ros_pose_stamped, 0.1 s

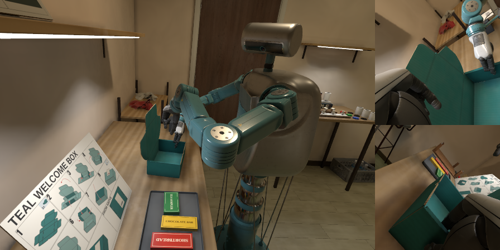R 426 -122 47, 15 21 -97, 0 98 21, 0, tips 15 37 124, 16 55 125, 7 45 62. L 441 98 242, 11 -5 -99, -60 79 -10, 25, tips 15 -19 124, 15 -74 125, 7 -44 74. Base. Camera 325 945 611, 4 -93 -38, -99 -7 7
right_pose: {position: {x: 0.4263, y: -0.1219, z: 0.0471}, orientation: {x: 0.011, y: 0.991, z: 0.107, w: 0.077}}
right_gripper: {position: 0.0000}
right_thumb: {thumb_x: 0.0153, thumb_y: 0.0371, thumb_z: 0.1237}
right_index: {index_x: 0.0162, index_y: 0.0553, index_z: 0.1245}
right_middle: {middle_x: 0.0067, middle_y: 0.0452, middle_z: 0.0620}
left_pose: {position: {x: 0.4415, y: 0.0982, z: 0.2419}, orientation: {x: -0.319, y: 0.946, z: -0.040, w: 0.046}}
left_gripper: {position: 0.0251}
left_thumb: {thumb_x: 0.0147, thumb_y: -0.0191, thumb_z: 0.1239}
left_index: {index_x: 0.0151, index_y: -0.0744, index_z: 0.1253}
left_middle: {middle_x: 0.0066, middle_y: -0.0440, middle_z: 0.0737}
base: {forward: 0.0000, left: 0.0000, turn_left: 0.000}

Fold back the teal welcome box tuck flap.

right_pose: {position: {x: 0.4259, y: -0.1223, z: 0.0401}, orientation: {x: 0.010, y: 0.992, z: 0.106, w: 0.072}}
right_thumb: {thumb_x: 0.0193, thumb_y: 0.0656, thumb_z: 0.1105}
right_index: {index_x: 0.0222, index_y: 0.0278, index_z: 0.1095}
right_middle: {middle_x: 0.0067, middle_y: 0.0446, middle_z: 0.0642}
left_pose: {position: {x: 0.4557, y: 0.0876, z: 0.2622}, orientation: {x: -0.395, y: 0.918, z: -0.025, w: 0.033}}
left_gripper: {position: 0.0250}
left_thumb: {thumb_x: 0.0149, thumb_y: -0.0187, thumb_z: 0.1239}
left_index: {index_x: 0.0151, index_y: -0.0739, index_z: 0.1253}
left_middle: {middle_x: 0.0066, middle_y: -0.0439, middle_z: 0.0730}
